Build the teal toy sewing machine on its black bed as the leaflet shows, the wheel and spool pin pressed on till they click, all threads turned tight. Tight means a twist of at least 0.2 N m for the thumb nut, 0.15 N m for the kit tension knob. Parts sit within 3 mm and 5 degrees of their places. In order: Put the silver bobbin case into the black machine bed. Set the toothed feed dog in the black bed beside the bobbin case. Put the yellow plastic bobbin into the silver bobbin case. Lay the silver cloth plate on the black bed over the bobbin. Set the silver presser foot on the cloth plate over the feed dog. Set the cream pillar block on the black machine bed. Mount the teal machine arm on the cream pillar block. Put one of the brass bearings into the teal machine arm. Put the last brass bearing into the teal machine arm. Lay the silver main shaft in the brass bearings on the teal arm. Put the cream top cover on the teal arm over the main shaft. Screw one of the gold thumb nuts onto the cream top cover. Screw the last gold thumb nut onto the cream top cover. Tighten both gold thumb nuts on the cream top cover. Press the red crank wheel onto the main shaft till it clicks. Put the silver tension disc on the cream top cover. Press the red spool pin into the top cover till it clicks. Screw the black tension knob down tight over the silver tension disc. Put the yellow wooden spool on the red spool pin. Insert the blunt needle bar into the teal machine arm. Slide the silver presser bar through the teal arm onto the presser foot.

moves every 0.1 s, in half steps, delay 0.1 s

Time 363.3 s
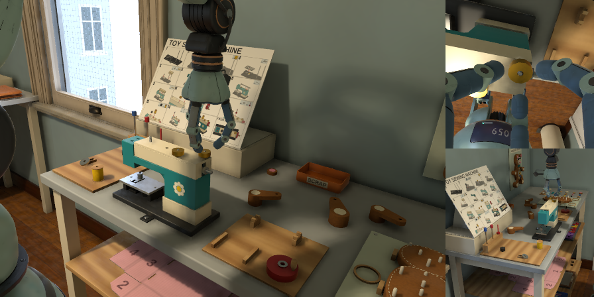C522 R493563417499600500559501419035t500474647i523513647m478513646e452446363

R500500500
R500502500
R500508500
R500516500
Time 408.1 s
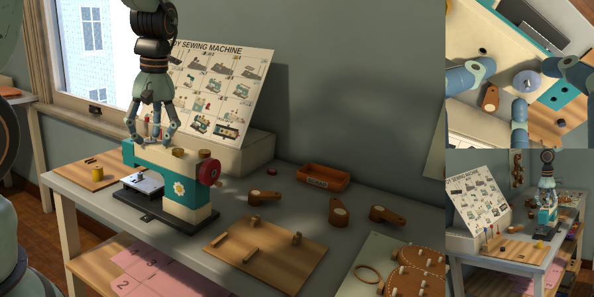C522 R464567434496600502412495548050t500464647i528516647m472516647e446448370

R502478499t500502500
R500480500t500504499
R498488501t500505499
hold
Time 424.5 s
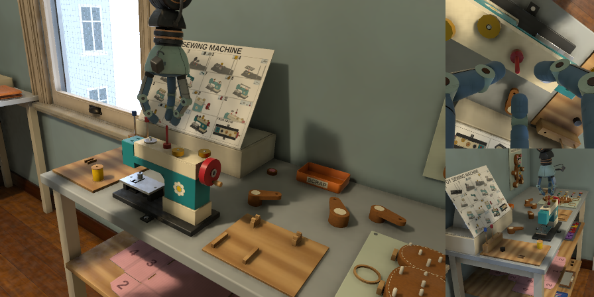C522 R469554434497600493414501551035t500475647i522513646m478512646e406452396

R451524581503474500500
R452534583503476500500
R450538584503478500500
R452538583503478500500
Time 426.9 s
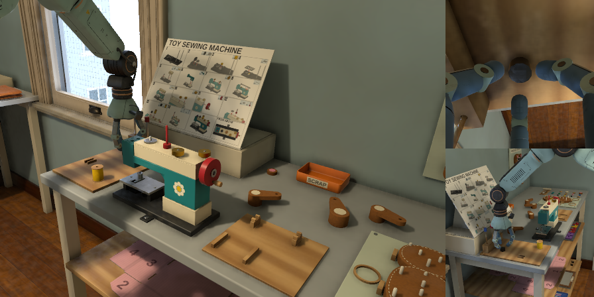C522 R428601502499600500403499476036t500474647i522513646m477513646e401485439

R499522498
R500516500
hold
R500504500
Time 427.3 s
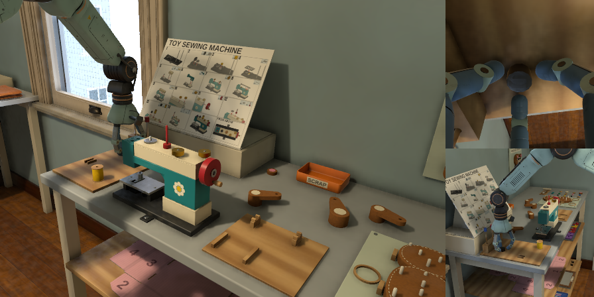C522 R428604502499600500403499476036t500474647i522513646m477513646e402487440

hold
hold
Rt500505500i496498500m504498500
hold
Rt500505500i496498500
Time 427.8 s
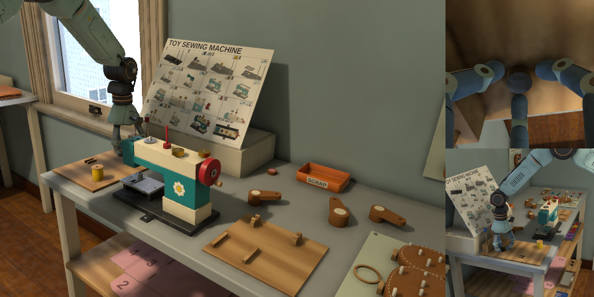C522 R428604502499600500403499476032t500477647i521512646m479512646e402487440

Rt500504500i496498500m504498500
Rt500503500i496498500
Rt500501500i500499500m500500501
Rt500508496i491494495m509495495
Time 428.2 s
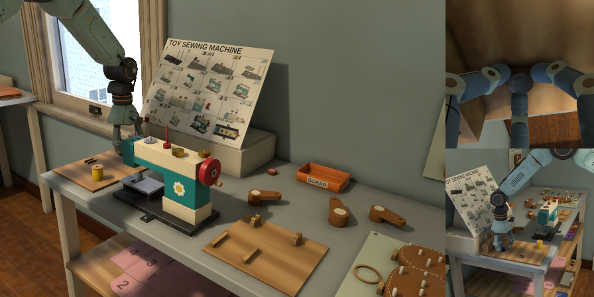C522 R428604502499600500403499476024t500481647i517510647m482510647e402487440

Rt500516492i481489489m519489489
Rt500520489i475486484m525486483
hold
R500498500
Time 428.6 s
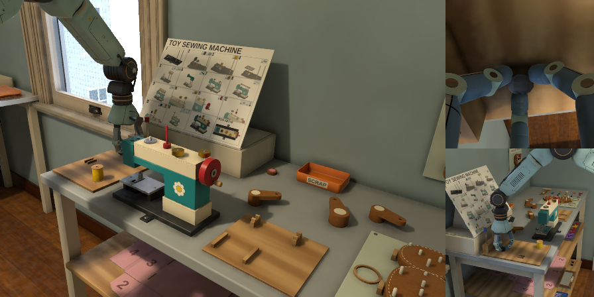C522 R428604502499600500403499476019t500484645i516509645m484509645e402487440

R500492500
R500484500
R500478500
R500476500
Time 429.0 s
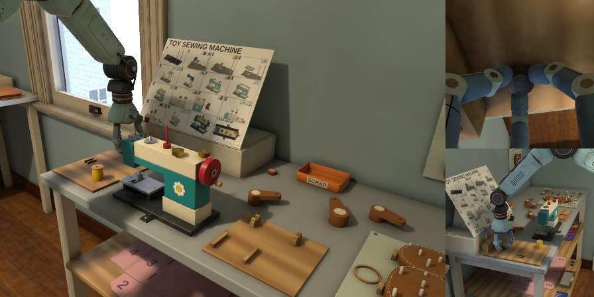C522 R428602502499600500403499476019t500484645i516509645m484509645e401485439

R500484500
hold
R500500500
hold
R500496500
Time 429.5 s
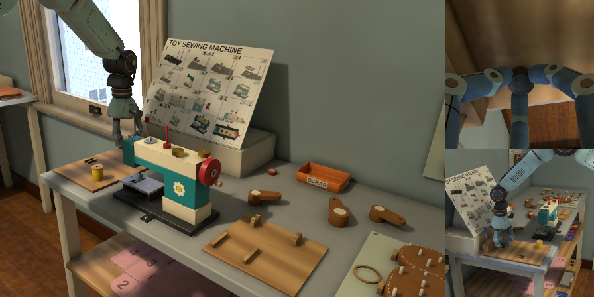C522 R428599502499600500403499476019t500484645i516509645m484509645e401484438

R500478500
R502456496
R507434484500498500500i476488485
R517422467498496501500
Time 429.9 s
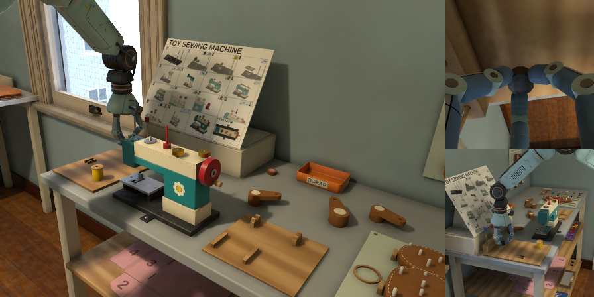C522 R428593501499600500403499476019t500484645i516509645m484509645e400478435

R527426448
R535436433498498501500
R540450424500496500500
R542458417
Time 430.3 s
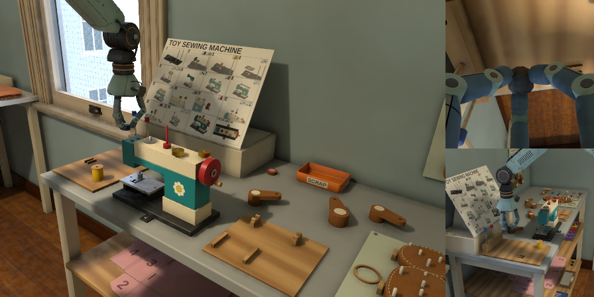C522 R434578489499600500403499474019t500484645i515509645m484509645e401466423

R542462417497498500500
R544462416497498500500
R544462416498496501500
R544462416
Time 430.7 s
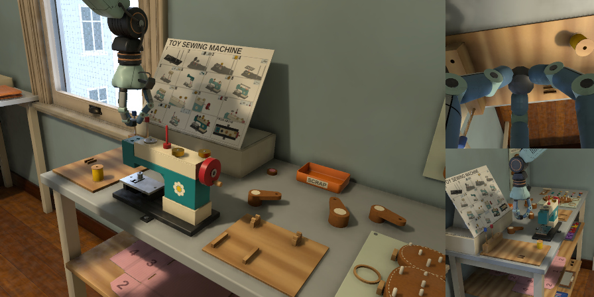C522 R444569471499600500404499472019t500484645i515509645m484509645e402458411

R544462416499496498500
R544464416499496498500
R542464417
R542466417498498501500
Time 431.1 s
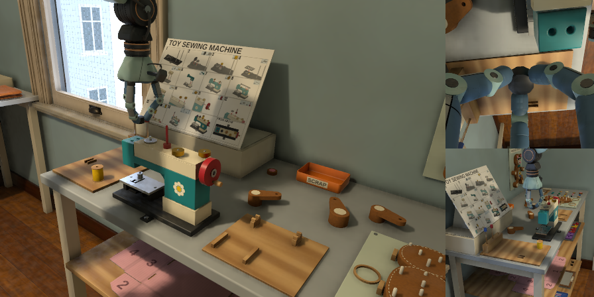C522 R453561453499600500405499469019t500484645i515509645m484509645e401451400

R541480421500496500500
R536502431500496500500
R522522458
R509536482t500517491i475489485
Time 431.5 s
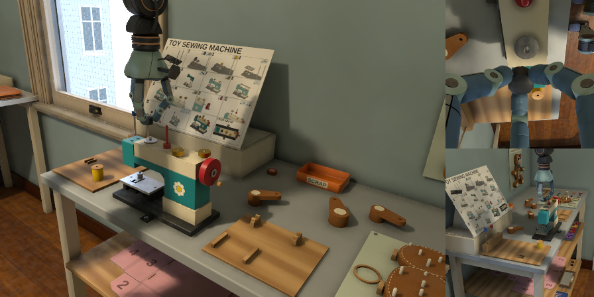C522 R461559437498600501406499467019t500484645i515509645m484509645e402450395

R500526497
R500508500499498498500
hold
hold
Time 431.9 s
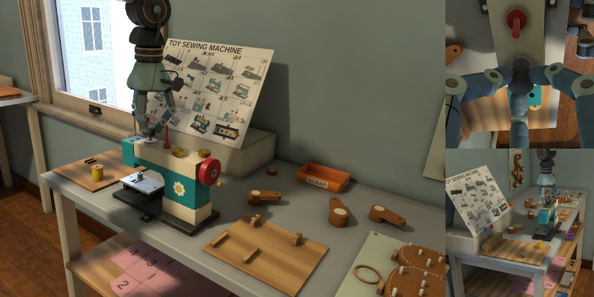C522 R462563436499600500406499466019t500484645i515510645m483509645e403451396

R501508502
R501514502
R500516500
R500514500
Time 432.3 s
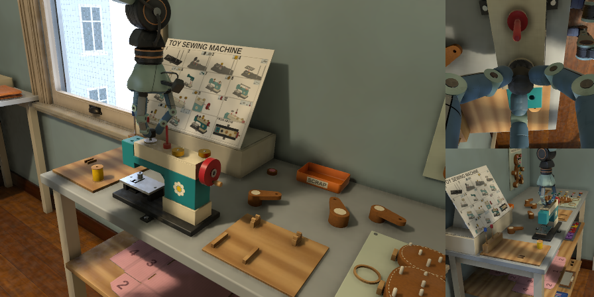C522 R462565436499600500406499466019t500484645i515510645m483509645e404451396

Ri476487485m525488484
hold
hold
R498502501496510495500
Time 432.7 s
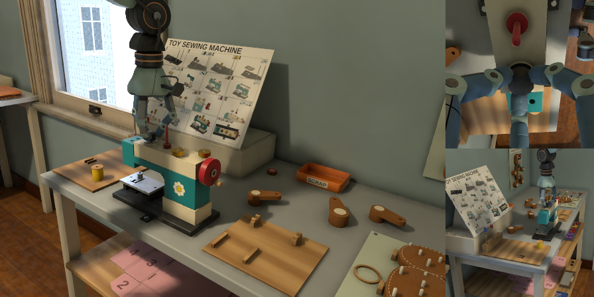C522 R462566436499600500406499466019t500484645i515510645m484509645e405452397

R497502503492526488500
R497504503493560485500
R498502501497594484500
R498502501501614486500
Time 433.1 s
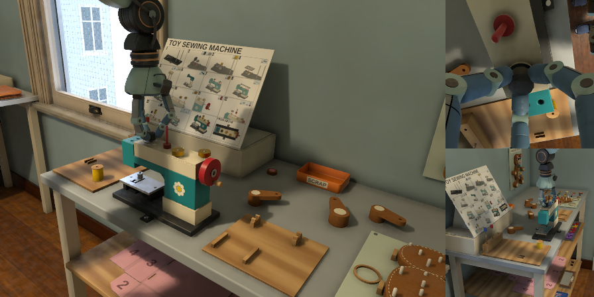C522 R462566436507600494401507508019t500484645i516508645m485509644e402451397

R500502500507616489500i474489484m523488486
R500502500511614491500
R499502498511614491500
R497502500509614492500
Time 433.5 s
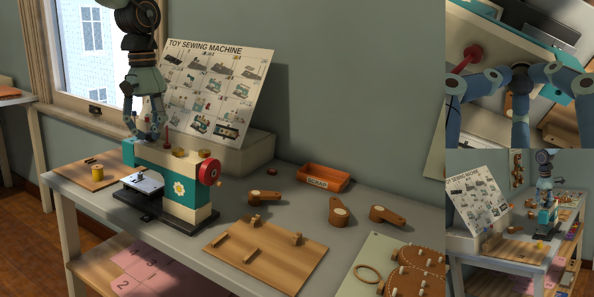C522 R462566435509599493442510581019t500484646i516508645m485510644e402451397

R498502501509612492500
R498502501511614491500t500518490i474491484m522487486
R498502501511612491500
R498502501512614492500
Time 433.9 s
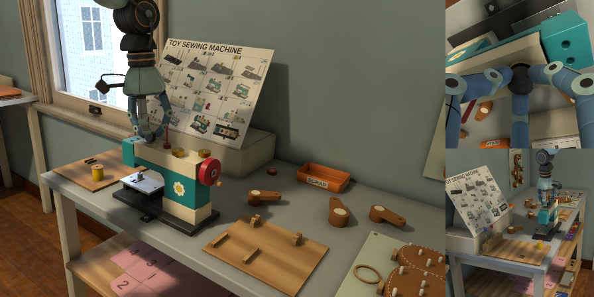C522 R461566435509599493522505597019t500484645i515509645m484509645e401451397

R498502501510614494500
R500502503509614492500i476489486m525487485
R500502503511612491500
R500502503511610491500
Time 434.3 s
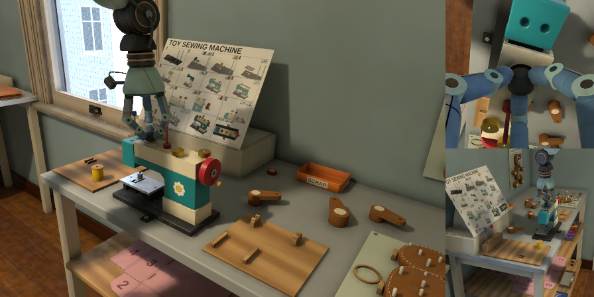C522 R461566436509599493588496548019t500485645i514510645m483509645e401451398

R501502502512614492500
R501502502512614492500
R501502502511612491500t500516492i476488484m526487483
R501502502509612492500
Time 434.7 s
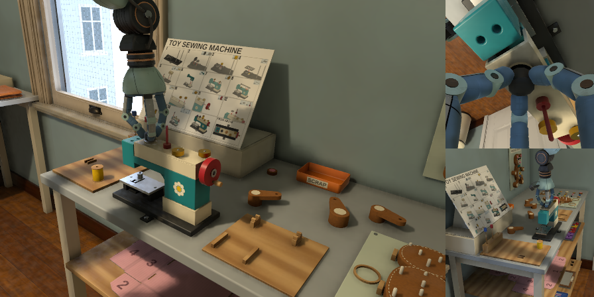C522 R461566436509599493593490466019t500485644i515510645m483509645e402451398

R501502502511614491500
R503502500511612491500
R503502500511612491500m525487484
R503502500511614491500
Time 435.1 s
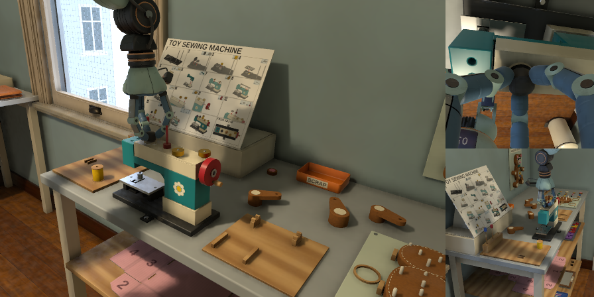C522 R461566436509599493534490407019t500485645i515510645m484509645e402451398

R502502499511614491500
R502502499511614491500
R500502500509606492500
R500502500506566495500
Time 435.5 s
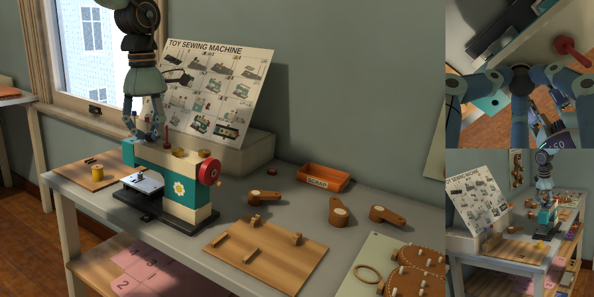C522 R462567436509599493454498411019t500485645i516509646m484509644e402451398

R500502500502524499500
R500500500500504500500i473489483m524488486
hold
Rt500512494i479491488m518491490
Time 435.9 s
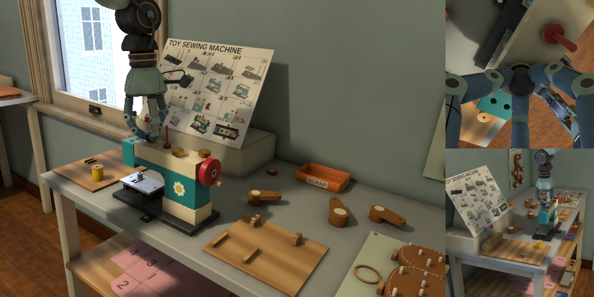C522 R462567436508599493445499417019t500485645i516509646m485510644e402451398

R500502500500498500500t500504498i492497497m507496497
R500500500500488500500t500499500i501500500m499500500
R498498501494450502500t500497500i503501500m498501500
R497496500491412505500t500496500i504502500m497502500
R499494498491396508500
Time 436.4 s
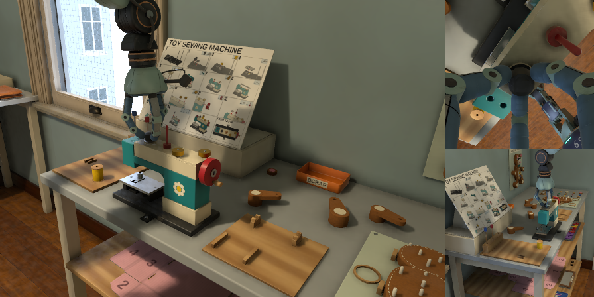C522 R461566436509599493477495403025t500481645i519511646m482511645e402451398

R499494498491392508500t500496500
R500496500491388508500t500496501i501501500m499501501
R500498500491388508500t500496501i501501500m498501501
R500500500489388509500t500497501i501501500m498501501
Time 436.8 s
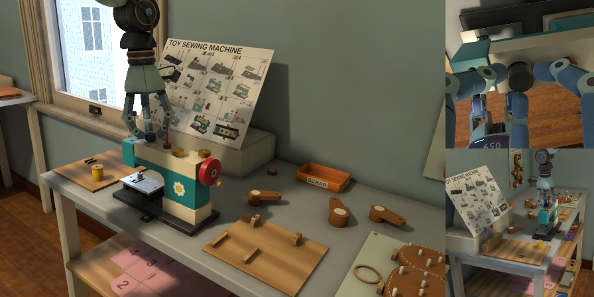C522 R461565436509599493547490412031t500477646i521512646m480512645e401450397

R500500500488390508500m498501501
R500500500491390508500
R500500500491390508500t500499500
R500500500491390508500
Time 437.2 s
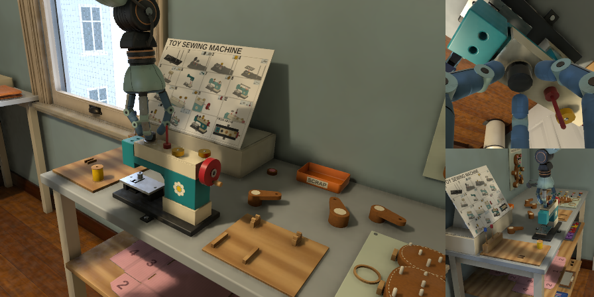C522 R461565436508599493597490476035t500475646i522512646m478513646e401450397

R500500500489390509500
R500500500488390508500
R500500500491392508500
R500500500491388508500
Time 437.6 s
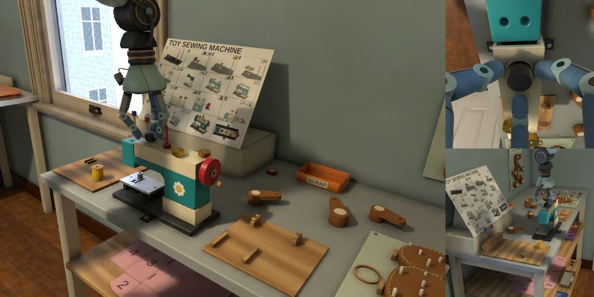C522 R461565436509599493583497555035t500474646i522512646m478513646e401450397

R500500500491390508500
R500500500490392506500
R500500500488390508500
R500500500489390509500
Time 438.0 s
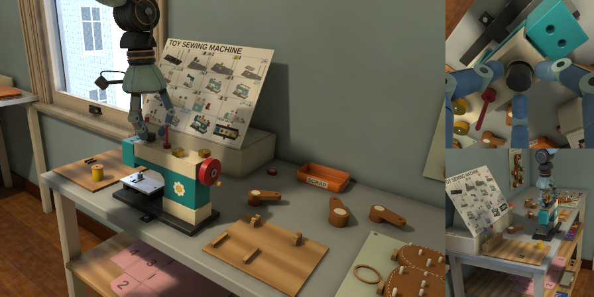C522 R461565436509599493516505599035t500474646i522512646m478513646e401450397

R500500500491390508500
R500500500491390508500
R500500500490390506500
R500500500490392506500
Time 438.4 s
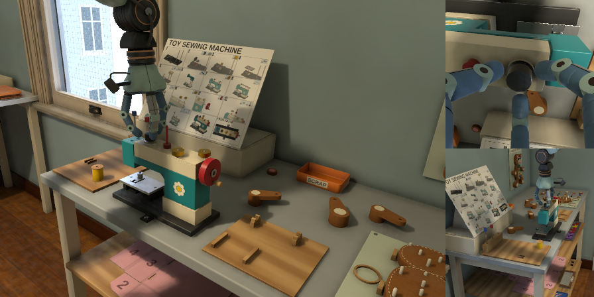C522 R461565436508599493437510577035t500474646i522512646m478513646e401450397

R500502500489390509500
R500502500489388509500
R500504500491390508500
R500506500491390508500
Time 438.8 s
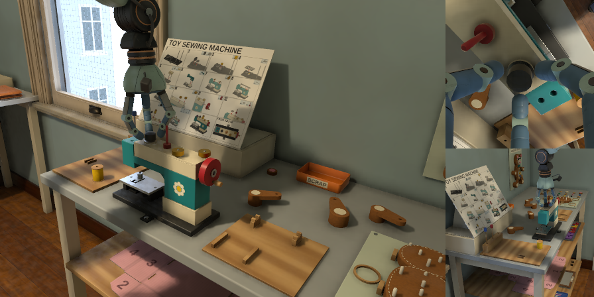C522 R461565436508599493401509506035t500474646i522512646m478513646e401450397

R500506500490396506500
R500504500493436504500
R500502500498476501500
R500500500
